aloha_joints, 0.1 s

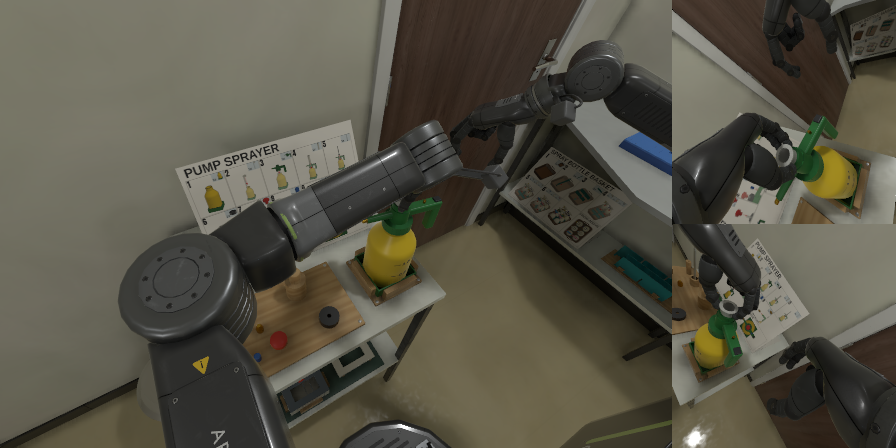R joints 87 70 -70 101 92 -69 0, 484 -329 299, 0 0 -100, 86 51 0, 55, tips 15 12 125, 24 82 126, 6 82 125, -10 40 66, -21 39 60. L joints 93 3 -86 88 60 -68 49, 481 -156 263, 9 0 -100, -77 63 -7, 22, tips 15 -27 124, 24 -65 125, 6 -64 125, -10 -43 56, -22 -42 51. Torso joints 342. Base. Camera 165 182 703, 55 -33 -76, -48 -88 3
[1.627, 0.058, -1.500, 1.530, 1.042, -1.187, 0.862, 0.23, 0.015, -0.027, 0.124, 0.024, -0.065, 0.125, 0.006, -0.064, 0.125, -0.010, -0.043, 0.056, -0.022, -0.042, 0.051, 1.512, 1.227, -1.221, 1.766, 1.603, -1.207, 0.002, 0.58, 0.015, 0.012, 0.125, 0.024, 0.082, 0.126, 0.006, 0.082, 0.125, -0.010, 0.040, 0.066, -0.021, 0.039, 0.060, 0.342, 0.000, 0.000, 0.000]

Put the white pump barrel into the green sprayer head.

[1.621, 0.059, -1.505, 1.529, 1.039, -1.184, 0.861, 0.28, 0.015, -0.025, 0.124, 0.024, -0.068, 0.125, 0.006, -0.068, 0.125, -0.010, -0.042, 0.056, -0.022, -0.042, 0.051, 1.512, 1.226, -1.221, 1.764, 1.604, -1.207, 0.000, 0.57, 0.015, 0.012, 0.125, 0.024, 0.082, 0.126, 0.006, 0.082, 0.125, -0.010, 0.039, 0.066, -0.022, 0.039, 0.060, 0.341, 0.000, 0.000, 0.000]
